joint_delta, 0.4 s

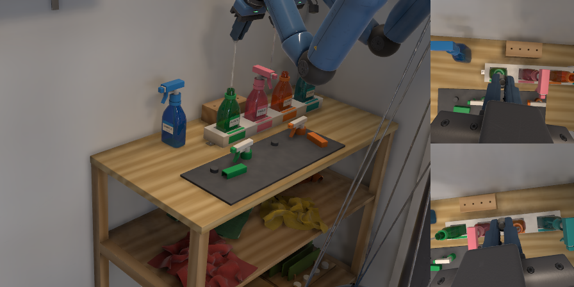R joints -6 22 107 -1 -102 2, 617 -162 343, 45 3 -89, 6 -100 -1, 11. L joints -16 20 111 -4 -106 7, 582 87 352, 43 -5 -90, -13 -99 0, 11. Torso joints 832. Base. Camera -515 1377 828, 59 -67 -45, -72 -69 7

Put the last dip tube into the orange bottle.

R538463583511444472497 L501500500501501499497 B500500500
